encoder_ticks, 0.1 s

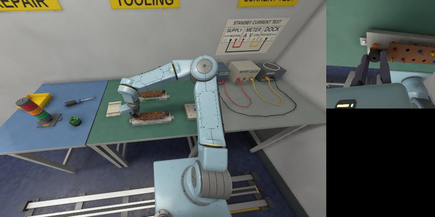R joints 10 55 81 109 -83 85 -133, 422 295 67, 0 0 -100, 33 -94 0, 25. Torso joints 351. Base. Camera 17 177 584, 64 -6 -77, -10 -100 0
2160,2670,2967,3291,1109,3014,539,25,351,0,0,2048

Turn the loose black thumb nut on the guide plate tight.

2159,2671,2967,3296,1108,3010,665,22,352,0,0,2048
